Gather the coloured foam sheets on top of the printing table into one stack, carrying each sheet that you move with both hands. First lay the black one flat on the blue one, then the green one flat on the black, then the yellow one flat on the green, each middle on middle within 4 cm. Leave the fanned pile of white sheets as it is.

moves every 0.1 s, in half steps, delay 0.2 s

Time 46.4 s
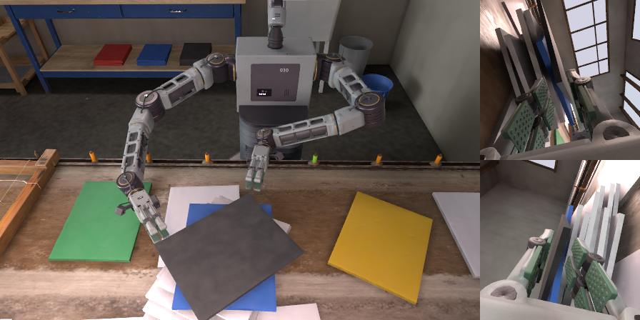C544 R434714397556499417501600499030e404702545 L508714446475499403499400502030e618684509

R441504545503494520509 L445496522502504468506
R422510558504494528500e474468530 L426500528501508460500e429468495
R411512565503492536505 L414504530501512454505e420462498
R405514565501494540500 L408506531500518452500e422466502
R403516565499496544504 L404512527500522452505e422472506
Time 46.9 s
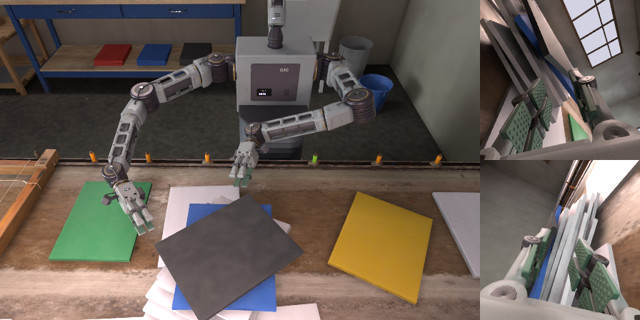C544 R419717408558511420483599502041e398697553 L494714452472507404471404502040e607679508

R403510567499496544500 L403510523501526456500e427472510
R405508569499496544504 L403508523501530458505e433472513
R403504569499496544500 L403504521503532458500e437470517
R405502569501496544504 L405502519503534460505e439472519
R407502571501498542500 L409498517503536464500e441472520
